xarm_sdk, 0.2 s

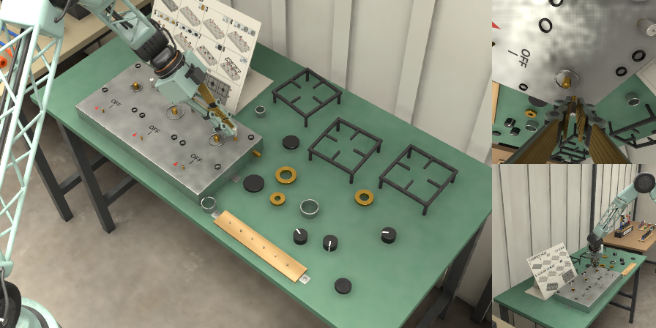R 835 114 99, 23 -53 -82, 92 40 0, 10. Camera 22 -810 1435, 43 46 -78, 67 -74 -6
arm.set_servo_cartesian([834.7, 114.3, 99.4, 179.9, 35.1, 113.7])
arm.set_gripper_position(49)

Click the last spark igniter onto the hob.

arm.set_servo_cartesian([834.0, 113.2, 99.7, 179.9, 34.6, 113.6])
arm.set_gripper_position(0)
